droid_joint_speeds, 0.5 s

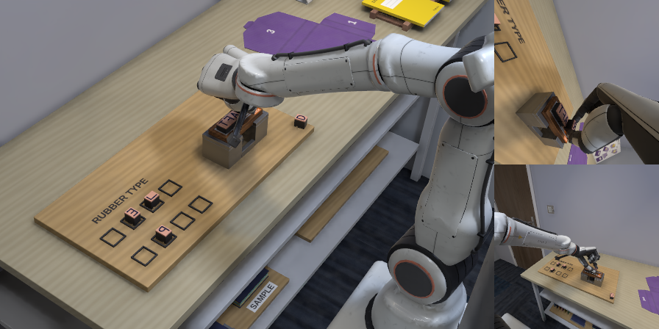R joints 7 -5 127 -80 33 30, 572 -194 127, 1 -64 -77, 100 -2 4, 8, tips 21 46 176, 22 86 178, 9 64 89, -14 61 80, -31 59 72. Torso joints 374. Base. Camera -112 888 1106, 39 -63 -67, -83 -55 4

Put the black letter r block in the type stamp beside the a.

[-0.03, 0.03, 0.03, -0.10, 0.00, 0.13, 1.00, 0.000, 0.000, 0.000, 0.000, 0.000, 0.000, 0.000, 0.000, 0.000, 0.000, 0.000, 0.000, 0.000, 0.000, 0.000, 0.000, 0.000, 0.000, 0.000]
